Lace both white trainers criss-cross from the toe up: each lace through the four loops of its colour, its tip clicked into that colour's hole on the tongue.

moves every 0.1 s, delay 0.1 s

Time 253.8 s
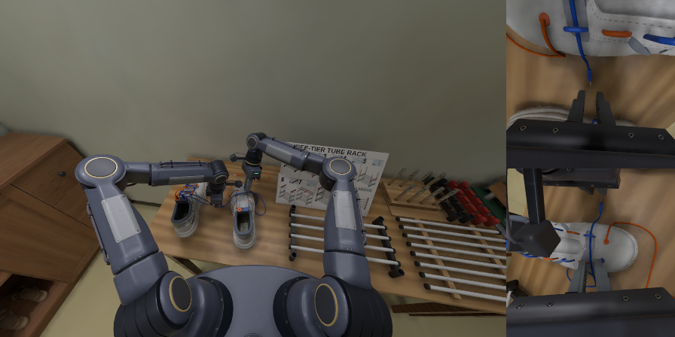C549 R488662356480590461464530588013e562605331 L453676344483598498508500400017e400585313 E500549

hold
hold
hold
L499505500501500497500
L499511500501500493500e486512495
L499515500500500492500e484515495
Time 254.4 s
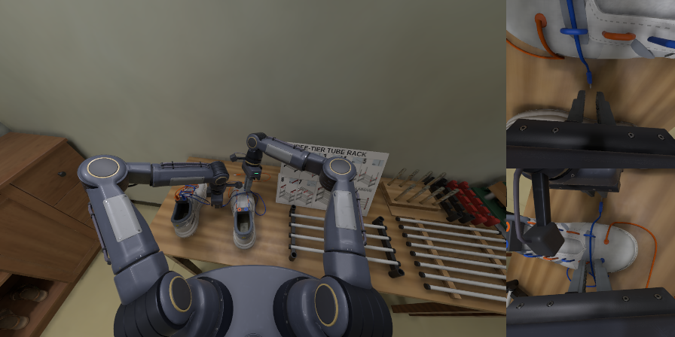C549 R488662356480590461464530588013e562605331 L454678345484599499508500400017e400586313 E500549

L500514500500500494500e490514498
L500511499501500497500
L500506499
hold
hold
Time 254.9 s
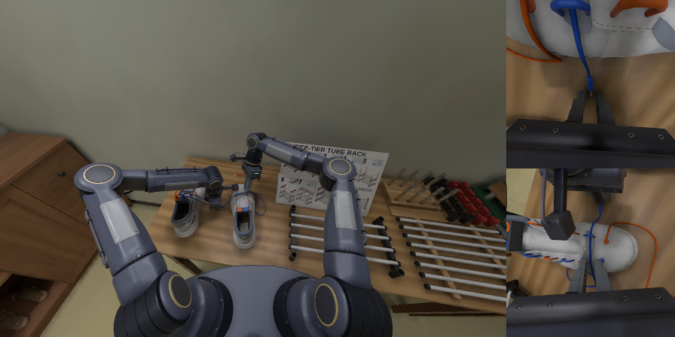C549 R488662356480590461464530588013e562604331 L453684345493600500508500400017e395591312 E500549

L501501499500500500483
hold
hold
hold
hold
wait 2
